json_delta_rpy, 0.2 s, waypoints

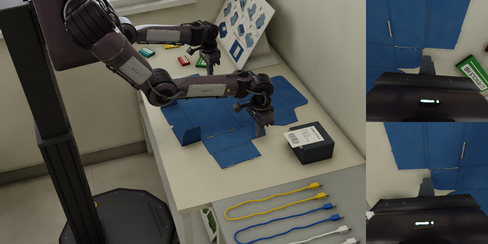R 575 -206 32, -1 0 -100, -3 100 0, 0. L 562 219 32, -1 0 -100, -3 100 0, 0. Base. Camera -5 -1249 1099, 21 74 -64, 94 -34 -8

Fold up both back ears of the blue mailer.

{"right": {"position": {"x": 0.9, "y": -4.1, "z": -0.6}, "rotation": {"roll": -0.2, "pitch": -0.4, "yaw": -0.1}}, "left": {"position": {"x": 1.2, "y": 5.0, "z": 0.1}, "rotation": {"roll": 0.2, "pitch": -0.4, "yaw": 0.0}}, "base": {"forward": -0.1, "left": 0.0, "turn_left": 0.0}}
